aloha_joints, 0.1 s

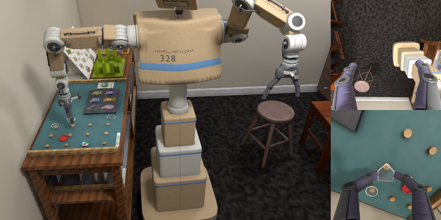R joints -37 99 -73 97 20 0 69, -26 -609 66, 0 0 -100, 91 41 0, 34, tips 0 -26 146, 0 25 147. L joints 141 -14 131 110 49 38 -92, 358 387 385, 0 0 -100, 0 -100 0, 126, tips 0 75 146, 0 -74 147. Torso joints 636. Base. Camera 1364 -205 1070, -81 8 -58, 11 99 -1
[2.462, -0.236, 2.282, 1.920, 0.857, 0.662, -1.614, 1.00, 0.000, 0.075, 0.146, 0.000, -0.074, 0.147, -0.644, 1.727, -1.269, 1.694, 0.348, 0.002, 1.197, 0.27, 0.000, -0.026, 0.146, 0.000, 0.025, 0.147, 0.636, 0.000, 0.000, 0.000]

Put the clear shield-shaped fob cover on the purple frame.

[2.461, -0.235, 2.282, 1.919, 0.857, 0.663, -1.613, 1.00, 0.000, 0.075, 0.146, 0.000, -0.074, 0.147, -0.708, 1.660, -1.408, 1.769, 0.556, -0.100, 1.177, 0.15, 0.000, -0.023, 0.145, 0.000, 0.022, 0.146, 0.636, 0.000, 0.000, 0.000]
